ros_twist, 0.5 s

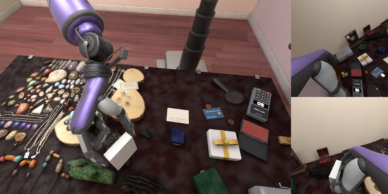R 922 -501 105, 46 51 -73, 75 -66 1, 63, tips 26 21 217, 26 142 219, 11 79 110, -17 75 98, -39 73 89. L 728 109 300, 0 0 -100, -100 0 0, 168, tips 26 19 216, 37 -182 218, 7 -183 219, -22 -184 213, -49 -181 180. Camera 1070 -405 618, -57 0 -82, -1 100 0

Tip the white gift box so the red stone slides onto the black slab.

right_twist: {linear: {x: -0.001, y: 0.000, z: -0.002}, angular: {x: 0.00, y: 0.00, z: 0.00}}
right_gripper: {position: 0.048}
right_thumb: {thumb_x: 0.000, thumb_y: 0.000, thumb_z: 0.000}
right_index: {index_x: 0.000, index_y: 0.000, index_z: 0.000}
right_middle: {middle_x: 0.000, middle_y: 0.000, middle_z: 0.000}
right_ring: {ring_x: 0.000, ring_y: 0.000, ring_z: 0.000}
right_little: {little_x: 0.000, little_y: 0.000, little_z: 0.000}
left_twist: {linear: {x: 0.000, y: 0.000, z: 0.000}, angular: {x: 0.00, y: 0.00, z: 0.00}}
left_gripper: {position: 0.168}
left_thumb: {thumb_x: 0.000, thumb_y: 0.000, thumb_z: 0.000}
left_index: {index_x: 0.000, index_y: 0.000, index_z: 0.000}
left_middle: {middle_x: 0.000, middle_y: 0.000, middle_z: 0.000}
left_ring: {ring_x: 0.000, ring_y: 0.000, ring_z: 0.000}
left_little: {little_x: 0.000, little_y: 0.000, little_z: 0.000}
